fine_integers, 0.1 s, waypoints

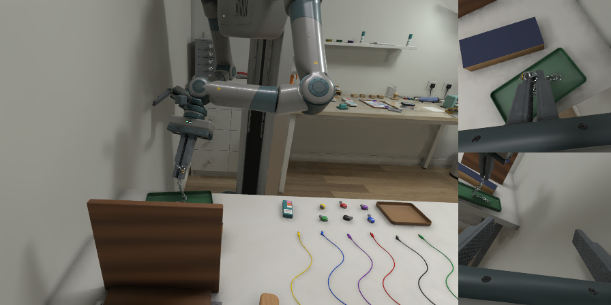R 422 -17 182, 83 52 -17, 54 -72 43, 128. L 581 316 105, 49 30 -82, 52 -85 0, 6. Camera 913 901 490, -60 -68 -42, -76 64 5
42199,-1747,18163,-20547,-11372,-19770,12800,58116,31625,10513,-27445,-7690,-8662,642

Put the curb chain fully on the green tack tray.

42279,-1722,18140,-20539,-11360,-19785,12800,55096,33185,4843,-27479,-7788,-8603,0
